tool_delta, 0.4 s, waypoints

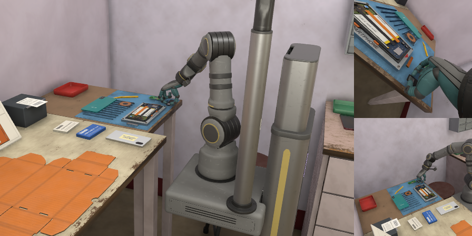R -17 579 1505, -2 100 -3, -92 -1 38, 7, tips 14 25 91, 15 51 91, 5 38 53. Base. Camera 581, 1 39 92, 100 -3 0

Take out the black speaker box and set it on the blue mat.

R500500502500500500493t501504498i501496498m500500500 B500500500
